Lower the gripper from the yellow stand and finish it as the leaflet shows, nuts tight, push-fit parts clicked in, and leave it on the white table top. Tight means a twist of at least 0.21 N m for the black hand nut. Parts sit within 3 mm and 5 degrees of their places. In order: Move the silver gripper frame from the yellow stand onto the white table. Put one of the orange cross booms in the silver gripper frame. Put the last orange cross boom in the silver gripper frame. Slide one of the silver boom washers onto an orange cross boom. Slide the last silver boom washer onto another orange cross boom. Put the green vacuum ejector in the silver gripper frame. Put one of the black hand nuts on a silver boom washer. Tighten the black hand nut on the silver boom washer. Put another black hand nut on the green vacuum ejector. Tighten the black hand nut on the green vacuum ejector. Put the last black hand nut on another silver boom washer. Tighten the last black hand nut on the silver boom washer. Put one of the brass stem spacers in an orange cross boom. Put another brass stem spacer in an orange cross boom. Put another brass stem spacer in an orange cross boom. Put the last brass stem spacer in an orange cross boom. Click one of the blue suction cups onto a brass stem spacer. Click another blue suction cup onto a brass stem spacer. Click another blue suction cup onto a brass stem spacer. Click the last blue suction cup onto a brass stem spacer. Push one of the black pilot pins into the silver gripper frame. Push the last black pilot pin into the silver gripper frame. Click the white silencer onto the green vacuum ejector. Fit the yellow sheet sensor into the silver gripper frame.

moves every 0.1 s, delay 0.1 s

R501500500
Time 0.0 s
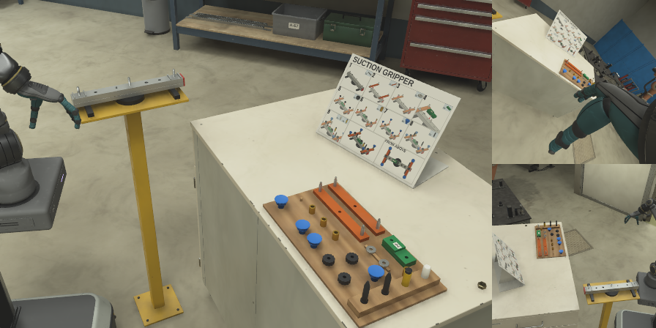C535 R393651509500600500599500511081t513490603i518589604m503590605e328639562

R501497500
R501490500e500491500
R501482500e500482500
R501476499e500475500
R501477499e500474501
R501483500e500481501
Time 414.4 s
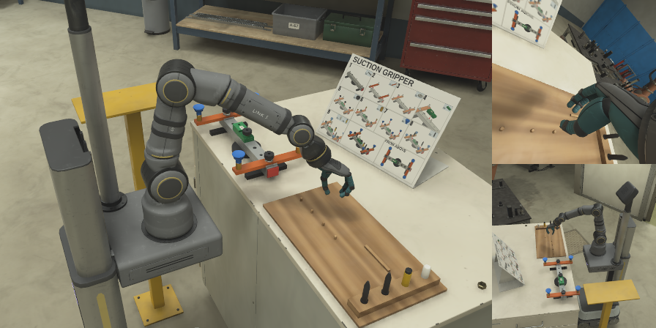C535 R563709515500600501600500492024t513521604i520558605m505558605e466631519

R525500436499495500500
R525500436500495500500
R525500436500495499500
R524500436500495499500
R524501436500495499500
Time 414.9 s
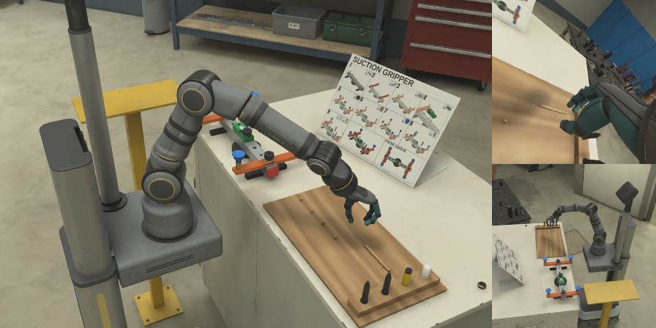C535 R574709488500600500600500499024t513521604i520558605m505558605e481637512

R524503437500496499500
R522505443500496500500
R518508451500497500500
R513512466
R508515479499499499500
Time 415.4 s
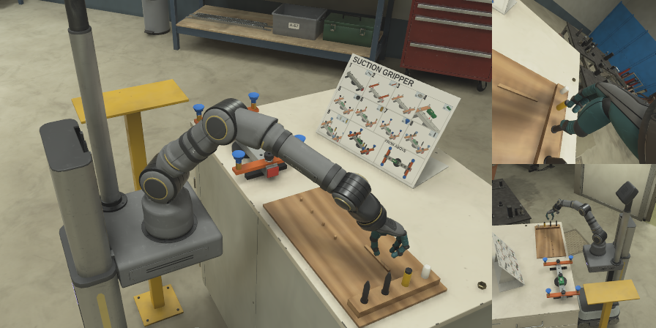C535 R583711463499600501600501505024t513521604i520558605m505558605e494649499

R504512491499499499500
hold
hold
hold
hold
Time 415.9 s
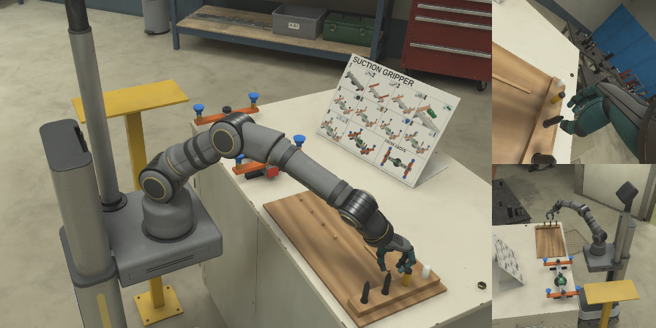C535 R584715459500600500600500506024t513521604i520558605m505558605e495651497

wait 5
R500499501
hold
hold
R500500500
hold
hold
R499507500
R499514500
R499520500
R500521500
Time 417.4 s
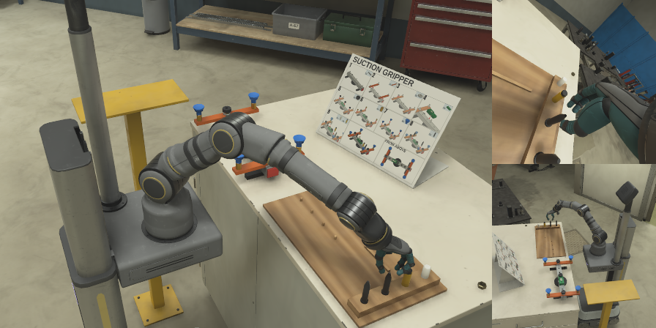C535 R584719459500600500600500506024t513521604i520558605m505558605e495651497

R500521501
R500521500
R500521501
R500518501
R500512501
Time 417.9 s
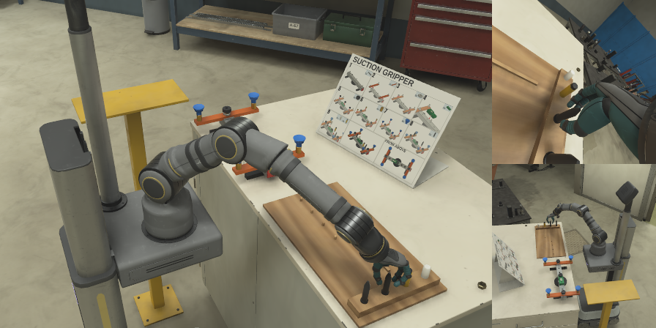C535 R584728459500600500600500506024t513521604i520558605m505558605e497654495

hold
hold
Rt500502500i500498500m500498500
Rt500504500i500495500m500496500
Rm500496500
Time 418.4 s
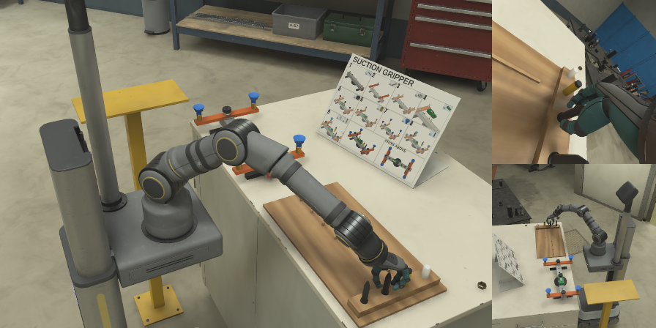C535 R584730459500600500600500506021t513522604i520556605m505556605e497654495

Rt500503500i500495500m500496500
Rt499503500i500495500m500496500
Ri500495500m500496500
Rt500503500i500495500m500496500
Rt500503500i500494500m500495500
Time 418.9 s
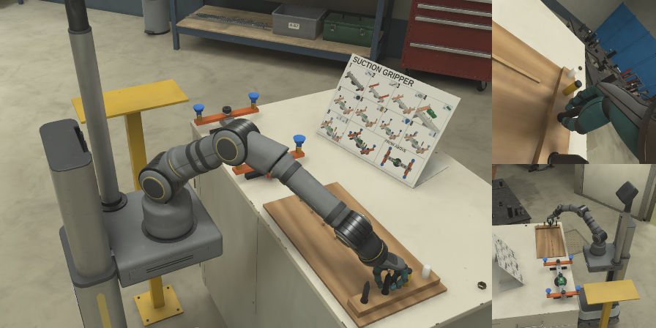C535 R584729459500600500600500506010t513526604i520549606m505550605e497654495

Rt500499500i500500499m500495500
Rm500495500
Rt501504499i499496499m500500499
Rt501506499
hold
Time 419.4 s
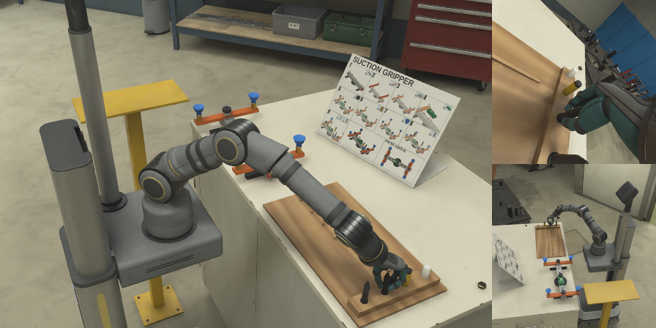C535 R584729459500600500600500506008t513526604i521547606m505547605e497654495

Rm500499500
Rt500504499
hold
Rm500499499
hold
R500498500
R500487501
R499473503
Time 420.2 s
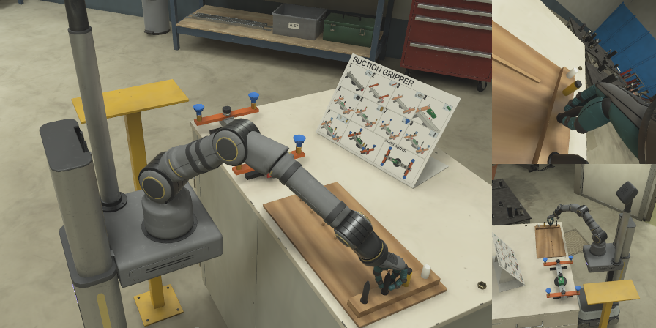C535 R584729459500600500600500506008t512527604i521547606m505548605e497654495

R494460514
R487453527
R480456541
R476463550
R473477557
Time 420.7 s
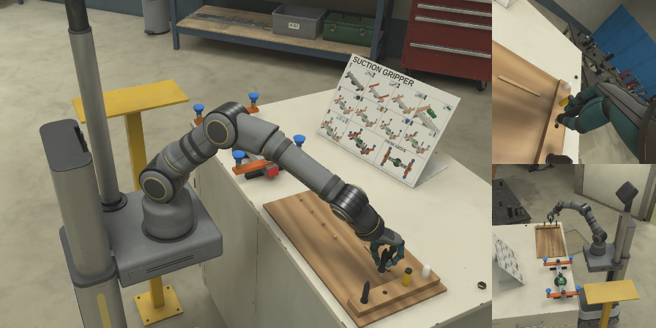C535 R579713469500600500600500506008t512527604i521547606m505548605e487642504

R471488561
R470496563t502504499i499495498
R469499563
R469500563
R469500563
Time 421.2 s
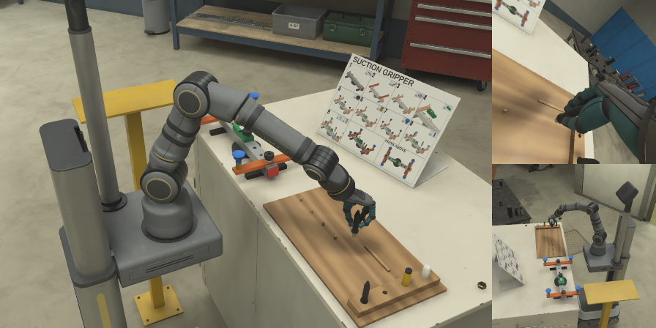C535 R566708495501600499600499506008t512527604i521546606m505547605e470632514

R470499563m500500501
R470499563
R470499563
R470500563
R470500563
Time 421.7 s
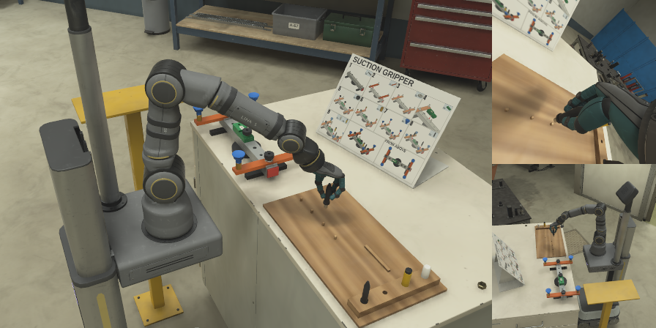C535 R553708522500600499600500506008t512527604i521546606m505548606e454629517

R470500563
R470499562
R470499562
R471500562
R471500563
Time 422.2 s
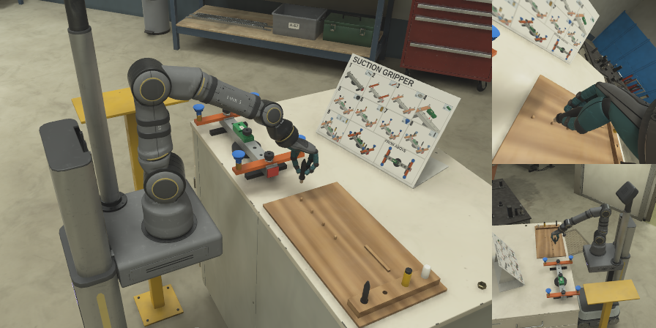C535 R539708549500600499600500507008t512527604i521546606m505548606e446629519

R471500563
R470500563501499500500
R470500562
R470499562
R470500562
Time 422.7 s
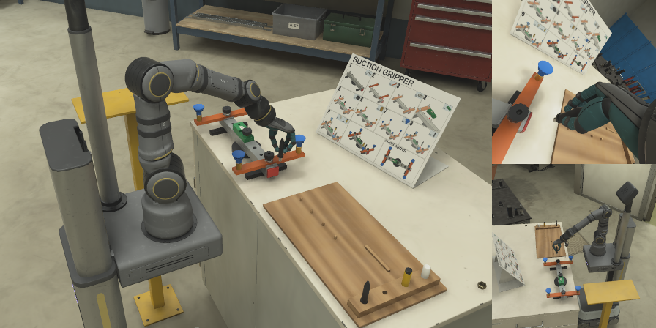C535 R526708576501600499600500507008t513527604i521546606m505548606e450629522

R470500563
R471500563
R471499563
R471499562e543515530
R470500562
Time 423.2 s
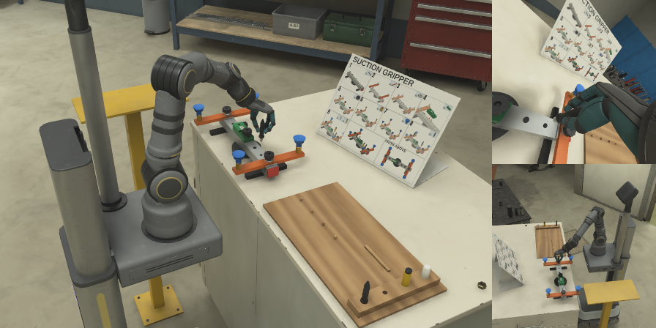C535 R513708604500600499600500507008t513527604i521546606m505548606e466632532

R470500562
R470500562
R470502562
R471505560
R474511553
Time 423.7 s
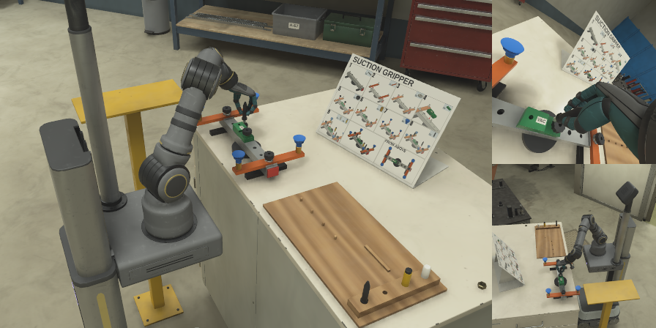C535 R499708631500600499600500507008t513527604i521546606m505548606e475645552

R478516544
R486520529
R492520516m500499499
R498514506
hold
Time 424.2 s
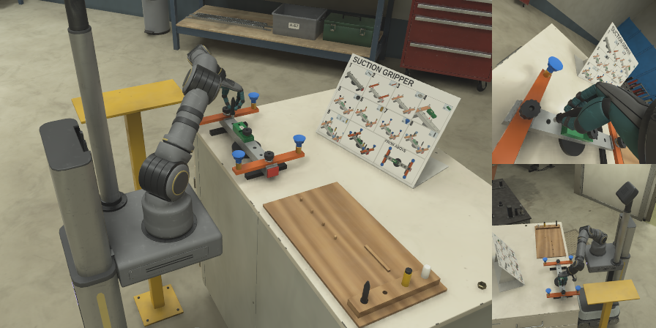C535 R492716646500600499600500507008t513527604i521546606m505548606e473655565

hold
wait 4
R501499498
hold
R501499498
hold
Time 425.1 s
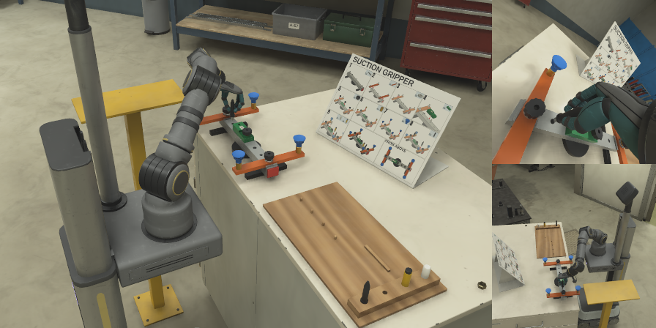C535 R492717646500600500600500507008t513527604i521546606m505548605e473655565

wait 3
R501499499
hold
hold
R501504500498500499500
R501508500496500499500
R501510500496500499500
R501509500
R501508499
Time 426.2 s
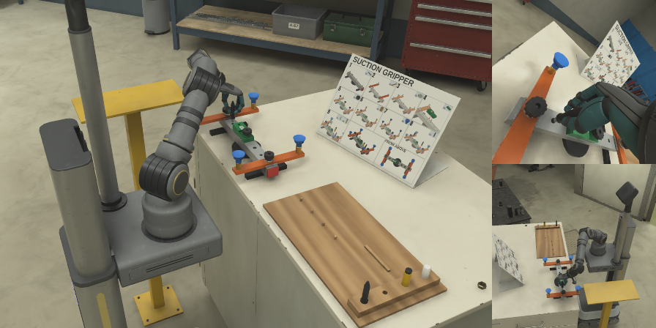C535 R492720646501600496600499507008t513527604i521546606m505548605e473657567

R501507499
hold
hold
hold
R501505499t502505499e503504501
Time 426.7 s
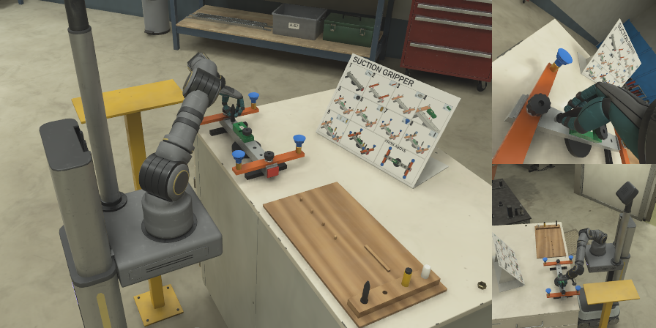C535 R492722646502600496600499507007t513527604i521546606m505548605e473658567

R501509499t502511497i498493497m500497498e504505502
R501512499t503516494i497491496m500494497
R500513500t502516494
R500514500
R500516499i498491497
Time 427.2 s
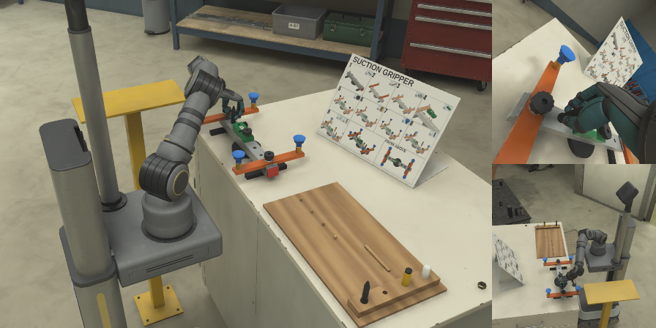C535 R492725647502600496600498507005t513529604i520546605m505547604e474659568

R501518499
R501517499
hold
hold
Rm500493497
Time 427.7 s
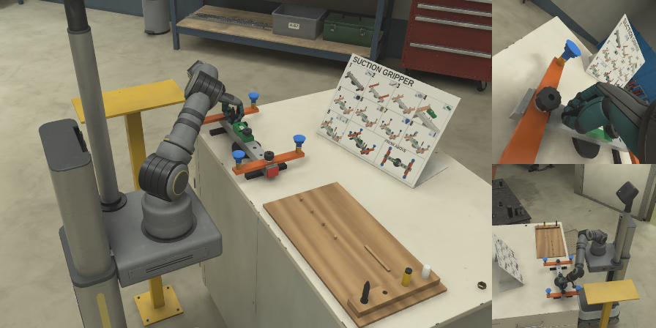C535 R492729647502600497600498507005t513528604i521545605m506547604e474661569

hold
hold
R501502499
R501497499
R501496499
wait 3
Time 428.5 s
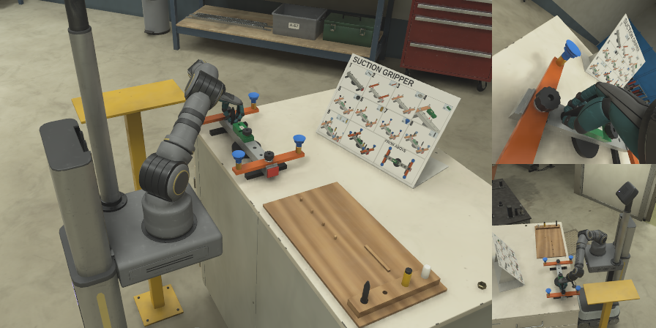C535 R492728647502600496600499507006t513528604i521545606m506547605e474660568

Rt500508498i499496498m499496498
Rt500501500i500499500m499500500
Rt500499500i500501500m500501500
Rt500499500i500502500m501502500
R501499499t500498500i500502500m501503500
Rt500498500i500503500m500503500
Rt500495500i499508500m500505500
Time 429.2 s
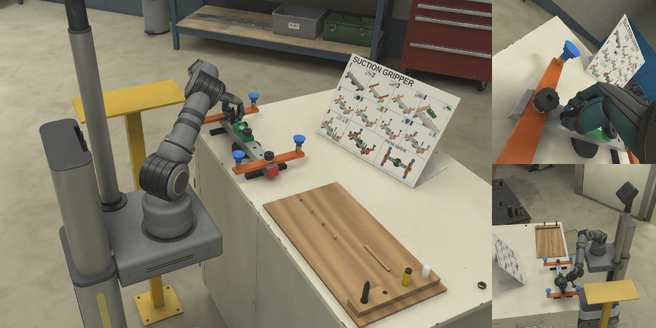C535 R492728646502600496600499507011t513525604i521548606m506550605e474660568

Rt500497500m500505500
Rt500499500
Rt500502500
R501493499m499500500
R501480499
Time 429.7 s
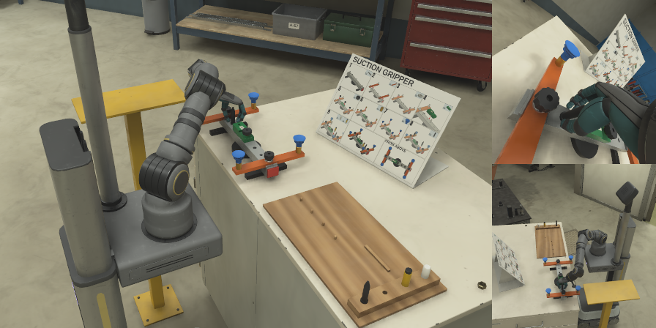C535 R492728646502600496600499507020t513523604i520556606m506555605e474660568

R501465499
R502454497
R509455488t500497500i500502499m500503500
R522467472500499500500e510474471
R534481458i500502500e515469459
